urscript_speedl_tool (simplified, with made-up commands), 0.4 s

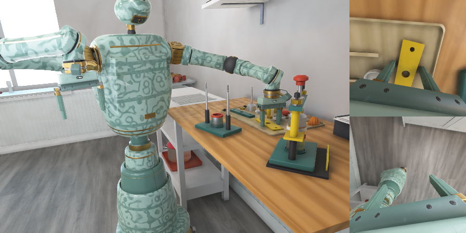R -301 161 687, 1 100 0, -80 0 -60, 110. L 408 342 957, 0 100 -1, -99 0 -13, 64. Base. Camera 1241, -2 28 96, 100 7 0

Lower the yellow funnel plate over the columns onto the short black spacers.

right: speedl(in_tool([0.000, 0.000, 0.000, 0.00, 0.00, 0.00]), a=5)
right: rq_move(0)
left: speedl(in_tool([0.002, -0.001, 0.002, 0.00, -0.02, 0.00]), a=5)
left: rq_move(197)
set_base([0.000, 0.000, 0.000])
